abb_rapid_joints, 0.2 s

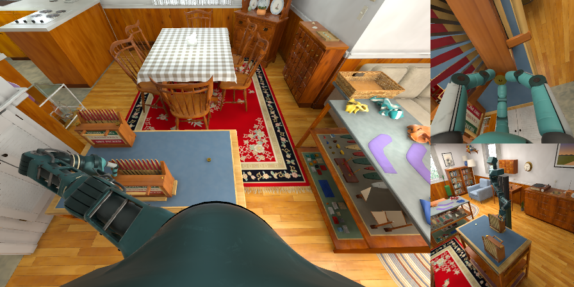R joints -66 63 30 -39 -110 -67, 371 477 1066, 6 0 -100, -59 81 -4, 23, tips 0 -24 152, 14 8 150, -17 10 151. Torso joints 806. Base. Camera 103 2 1692, 59 1 -81, 1 -100 0
MoveAbsJ [-66.2,62.9,29.9,-39.5,-109.8,-66.7], vmax, fine, tool0;
g_MoveTo 23.0;
Set_thumb [0.0,-23.7,151.6];
Set_index [13.6,7.9,150.4];
Set_middle [-17.2,9.9,151.0];
Set_torso [805.9];
Set_base [0.0,0.0,0.0];

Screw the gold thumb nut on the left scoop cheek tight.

MoveAbsJ [-66.3,60.4,35.7,-40.6,-109.6,-72.6], vmax, fine, tool0;
g_MoveTo 20.8;
Set_thumb [0.0,-22.3,151.6];
Set_index [13.3,7.9,149.8];
Set_middle [-16.3,8.8,150.5];
Set_base [-0.1,0.0,0.0];
